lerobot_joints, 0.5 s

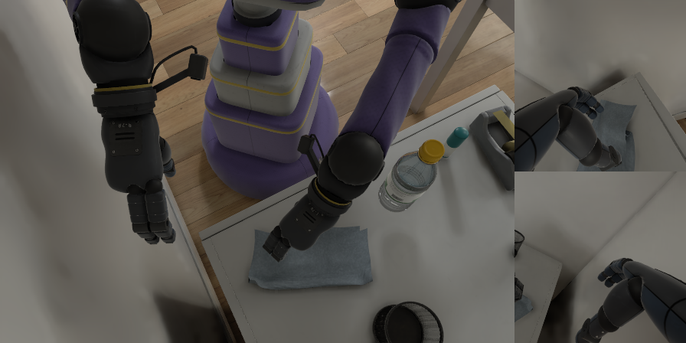R joints 61 -13 -52 56 11 -59 34, 621 112 1078, 24 8 -97, 90 35 25, 80, tips 17 -7 105, 26 88 107, 7 88 107. L joints 30 22 -22 69 40 -54 -19, 565 264 869, 0 -1 -100, -90 43 -1, 62, tips 17 -1 105, 26 -79 107, 7 -79 107. Torso joints 467. Camera 711 299 1516, -34 -19 -92, -32 94 -8
{"right_j1.pos": 61.1, "right_j2.pos": -12.7, "right_j3.pos": -51.6, "right_j4.pos": 55.8, "right_j5.pos": 10.8, "right_j6.pos": -59.2, "right_j7.pos": 34.1, "right_grip.pos": 96, "right_thumb_x.pos": 16.5, "right_thumb_y.pos": -7.4, "right_thumb_z.pos": 105.3, "right_index_x.pos": 26.3, "right_index_y.pos": 87.7, "right_index_z.pos": 106.8, "right_middle_x.pos": 7.2, "right_middle_y.pos": 87.7, "right_middle_z.pos": 106.8, "left_j1.pos": 29.8, "left_j2.pos": 21.9, "left_j3.pos": -21.5, "left_j4.pos": 68.8, "left_j5.pos": 40.0, "left_j6.pos": -53.6, "left_j7.pos": -18.5, "left_grip.pos": 75, "left_thumb_x.pos": 16.8, "left_thumb_y.pos": -1.2, "left_thumb_z.pos": 105.3, "left_index_x.pos": 26.3, "left_index_y.pos": -78.7, "left_index_z.pos": 106.8, "left_middle_x.pos": 7.2, "left_middle_y.pos": -78.7, "left_middle_z.pos": 106.8, "t1.pos": 467.0}

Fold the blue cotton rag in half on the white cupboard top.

{"right_j1.pos": 61.1, "right_j2.pos": -12.7, "right_j3.pos": -51.6, "right_j4.pos": 55.9, "right_j5.pos": 10.8, "right_j6.pos": -59.2, "right_j7.pos": 34.1, "right_grip.pos": 96, "right_thumb_x.pos": 16.5, "right_thumb_y.pos": -7.4, "right_thumb_z.pos": 105.0, "right_index_x.pos": 26.3, "right_index_y.pos": 87.5, "right_index_z.pos": 106.7, "right_middle_x.pos": 7.2, "right_middle_y.pos": 88.0, "right_middle_z.pos": 106.8, "left_j1.pos": 34.7, "left_j2.pos": 20.5, "left_j3.pos": -25.1, "left_j4.pos": 56.6, "left_j5.pos": 56.5, "left_j6.pos": -53.3, "left_j7.pos": -46.2, "left_grip.pos": 75, "left_thumb_x.pos": 16.8, "left_thumb_y.pos": -1.2, "left_thumb_z.pos": 105.4, "left_index_x.pos": 26.3, "left_index_y.pos": -78.9, "left_index_z.pos": 106.8, "left_middle_x.pos": 7.2, "left_middle_y.pos": -78.9, "left_middle_z.pos": 106.8, "t1.pos": 467.0}
